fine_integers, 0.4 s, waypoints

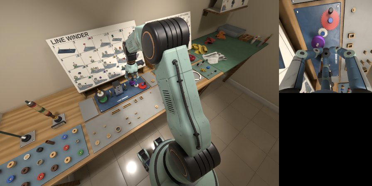R 534 -77 118, -1 1 -100, -81 59 1, 20, tips 0 -16 146, 17 10 146, -16 9 146. Base. Camera 37 170 669, 50 -32 -80, -53 -85 0
53397,-7709,11830,14206,-27975,-127,2041,0,-1650,14600,1656,996,14616,-1631,932,14597,0,0,0

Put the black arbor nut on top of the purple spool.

56236,-8575,9938,15155,-27495,23,544,0,-844,14253,640,344,14149,-591,386,14133,-3,1,0
